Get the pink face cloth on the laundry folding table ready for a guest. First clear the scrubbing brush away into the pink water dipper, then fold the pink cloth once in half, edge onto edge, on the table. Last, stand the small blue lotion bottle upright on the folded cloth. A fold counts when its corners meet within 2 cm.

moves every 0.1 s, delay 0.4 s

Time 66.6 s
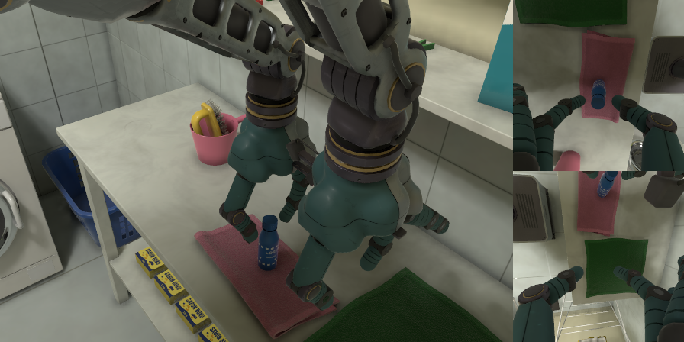C537 R534627364508599513578486561068t500451731i537664707m500547734r463664706e468459304 L507645416501600500421501438060t500545731i537341711m500458734r463339710e443505339

L463464507r500498498e486470500
L461469508
L465473507
L474481505
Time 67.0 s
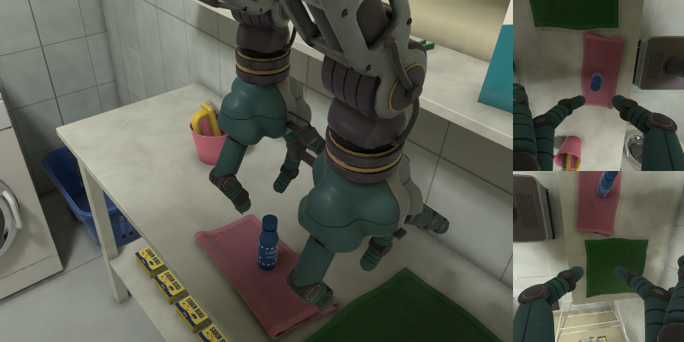C537 R535627364508599513578486561068t500451731i537664707m500547734r463664706e468459304 L500627418501600501421501438060t500545731i537341711m500457734r463336707e438492336

L484487503
L492494501
hold
hold
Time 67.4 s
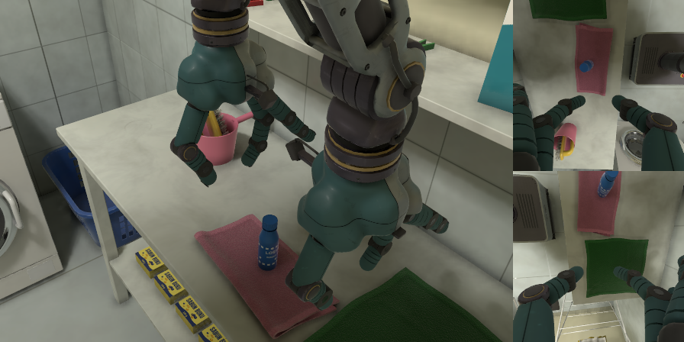C537 R534627364508599513578486561068t500451731i537664707m500547734r463664706e468459304 L486616420502600500421502438060t500545731i537341711m500457734r463336707e431479335

hold
hold
hold
hold
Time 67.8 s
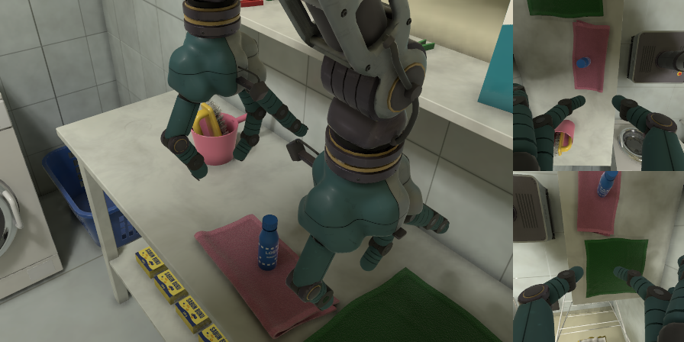C537 R535627364508599513578486561068t500451731i537664707m500547734r463664706e468459304 L484615421500600500421500438060t500545731i537341711m500457734r463336707e431479334

hold
hold
hold
hold
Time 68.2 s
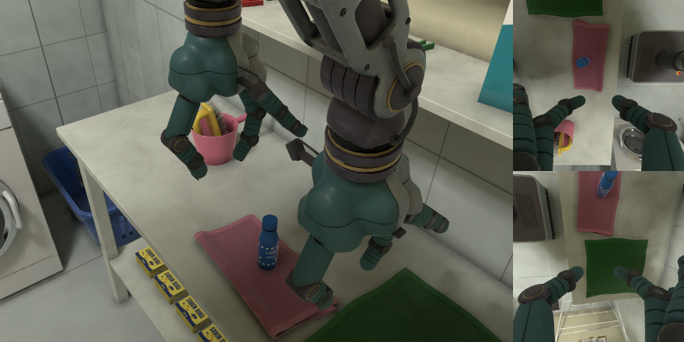C537 R535627364508599513578486561068t500451731i537664707m500547734r463664706e468459304 L484615421500600500421500438060t500545731i537341711m500457734r463336707e431479334

hold
hold
hold
hold
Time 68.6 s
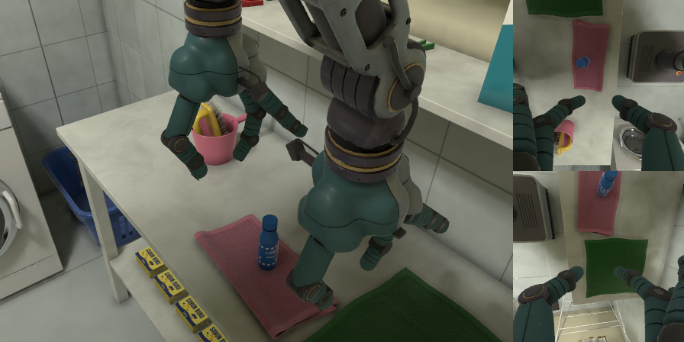C537 R535627364508599513578486561068t500451731i537664707m500547734r463664706e468459304 L484615421500600500421500438060t500545731i537341711m500457734r463336707e431479334

done
